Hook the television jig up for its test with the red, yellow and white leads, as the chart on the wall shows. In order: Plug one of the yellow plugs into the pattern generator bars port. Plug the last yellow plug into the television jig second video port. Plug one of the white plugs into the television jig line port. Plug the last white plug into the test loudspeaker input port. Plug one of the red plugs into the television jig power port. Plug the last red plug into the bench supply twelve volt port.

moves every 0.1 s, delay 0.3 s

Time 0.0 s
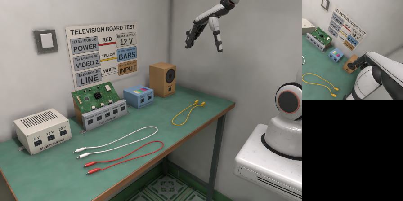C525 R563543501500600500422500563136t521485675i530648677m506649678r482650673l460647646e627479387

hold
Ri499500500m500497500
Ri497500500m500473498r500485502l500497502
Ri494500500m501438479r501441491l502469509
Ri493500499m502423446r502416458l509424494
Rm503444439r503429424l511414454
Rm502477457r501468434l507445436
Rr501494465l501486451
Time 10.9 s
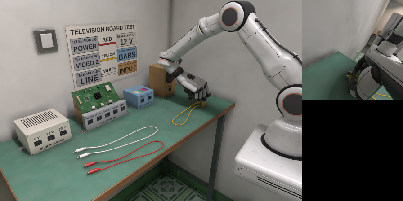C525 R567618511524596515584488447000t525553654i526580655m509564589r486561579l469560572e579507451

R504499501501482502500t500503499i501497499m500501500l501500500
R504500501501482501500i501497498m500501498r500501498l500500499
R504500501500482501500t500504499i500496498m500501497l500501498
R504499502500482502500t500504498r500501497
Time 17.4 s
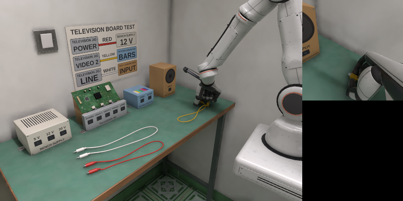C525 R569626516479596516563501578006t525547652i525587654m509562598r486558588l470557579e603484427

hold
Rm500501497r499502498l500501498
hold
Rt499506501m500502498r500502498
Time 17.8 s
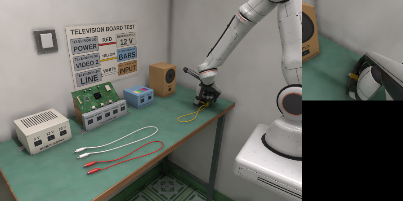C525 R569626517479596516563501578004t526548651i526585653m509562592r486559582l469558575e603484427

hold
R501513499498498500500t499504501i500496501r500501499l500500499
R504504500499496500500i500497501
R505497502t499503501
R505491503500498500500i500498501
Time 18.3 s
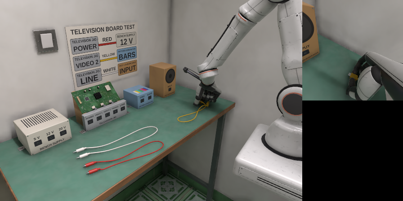C525 R569626516479596516563501578005t526549651i526585653m509564589r486561580l469559573e603484427

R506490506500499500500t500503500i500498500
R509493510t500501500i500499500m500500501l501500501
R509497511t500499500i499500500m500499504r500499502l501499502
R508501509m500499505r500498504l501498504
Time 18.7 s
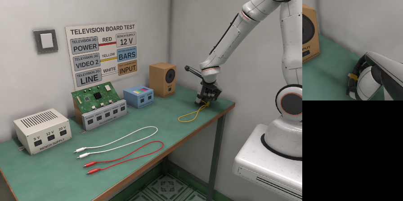C525 R570624517478597515560501580006t525548653i526585655m509564589r486561579l468559572e606483425

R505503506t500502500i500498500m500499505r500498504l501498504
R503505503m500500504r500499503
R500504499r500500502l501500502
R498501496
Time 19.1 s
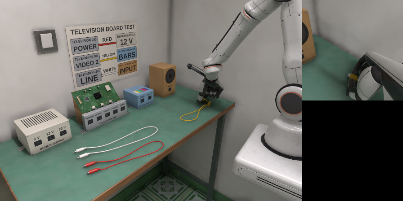C525 R574623522478597514560502580007t525547654i525586656m509563593r486560582l469558575e607483426

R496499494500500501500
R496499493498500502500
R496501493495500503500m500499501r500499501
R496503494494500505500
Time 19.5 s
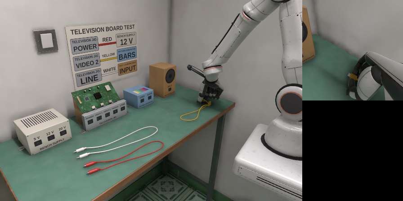C525 R573624521478596514560502580006t525548654i525586656m509563596r486559585l469557577e606484427

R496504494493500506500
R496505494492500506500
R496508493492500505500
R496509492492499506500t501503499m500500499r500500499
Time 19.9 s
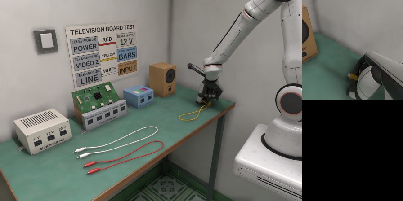C525 R571625518473596508560510579005t525547654i525586656m509562597r486558586l469557578e607483426

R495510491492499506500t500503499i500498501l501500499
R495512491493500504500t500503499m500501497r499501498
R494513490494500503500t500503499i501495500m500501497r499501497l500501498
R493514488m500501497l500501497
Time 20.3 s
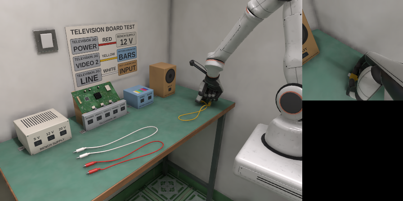C525 R570624517465594499559522578005t525548654i525587655m509562596r486558586l469557578e609483426

R494514489499499500500m500501497r500501497
R496515490503499496500
R497514491504500495500m500500498r500501498l500501499
R497513493504500497500
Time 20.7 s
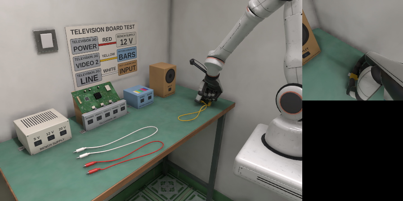C525 R568624515464593497559525577005t525549654i526588655m509563593r485559583l469558575e609483426

R498512494502500499500
R498512494
R498513493500501500500
R498513493503501497500
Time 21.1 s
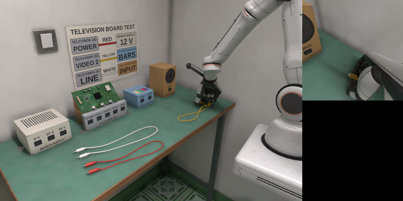C525 R568625515472596506559512580005t524548654i526586654m510563591r486560581l469559573e607483425

R498513493505500496500
R498514494505500497500
R499513495503500498500
hold
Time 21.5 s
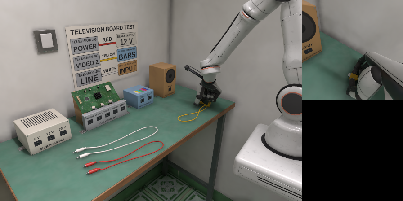C525 R568625514475596510560508580005t524549654i526586654m510563590r486560581l469559573e606483425

hold
hold
hold
hold
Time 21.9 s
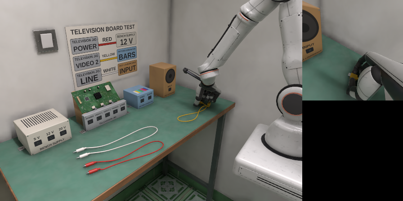C525 R568626514478596516560500580004t525550652i526587655m510563590r486560581l469559573e604484425

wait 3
R500510496t500502501i500495500
R500506496t500503500i500494500m500501499r500501499l501500499
R500502496
R500497497
R500490498r500501499
R500484500i501496499
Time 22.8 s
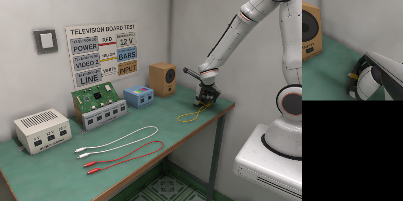C525 R568625514478596515560501580004t525550653i526587655m510564590r486560581l469559573e604484425

R500488500t500502500i500498499m500499501r499500500l500500501
Rt500501500m500499503r500499502l501499502
Rm500499504r500498504l501498503
Rm500499504l501498503
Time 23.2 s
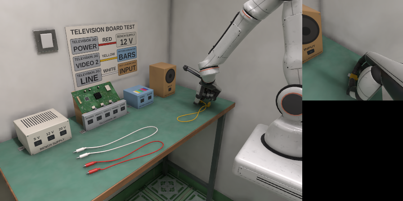C525 R567622513478596515560501580005t524549654i525586656m509564590r486561580l469559572e607482422

Rm500499503r500499503l501499503
hold
hold
R491487498501501500500
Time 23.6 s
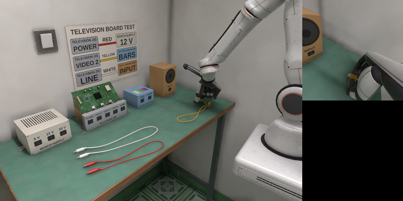C525 R567621513478596515560501580005t524548654i525586656m509563594r486559583l469557575e607482421

R479477496501502499500
R466480493501503498500t501503499
R457491491501504498500r500500499l500501499
R452498490501504499500t501504498i501497498m500501498r500501498l500501498
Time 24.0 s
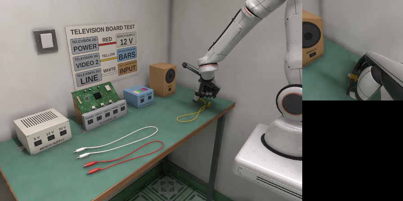C525 R565617513478596516561500579005t524548654i525586656m509562595r486559585l470557577e607482420

R451499490501503499500i501496498m500501497r500501497l500501497
R451500490501503499500t501505498m500501496r499501497l500501497
R450500490501503499500m500501497r499501497
R450502490501504500500m500501497l500501498
